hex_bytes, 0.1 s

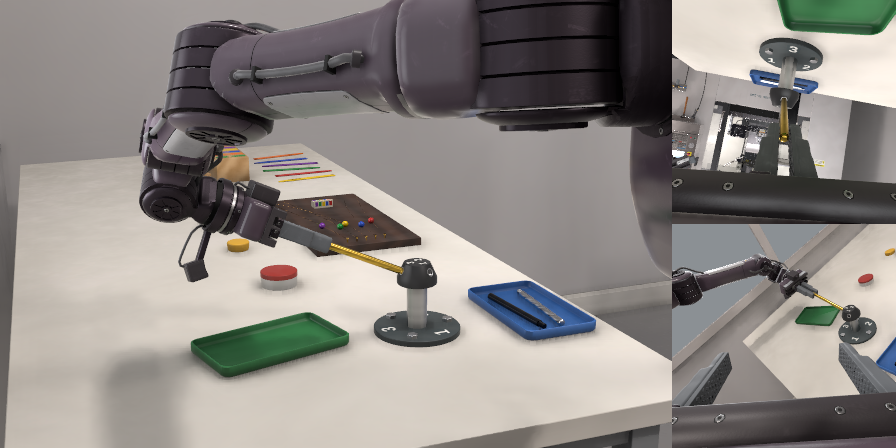R 375 166 977, -95 29 14, 26 42 87, 110. L -30 333 1137, 86 43 28, -35 9 93, 9. Camera 477, -1 26 96, 100 2 0

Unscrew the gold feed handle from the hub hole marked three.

8008008008008008000008007FF8007F3802556FFF
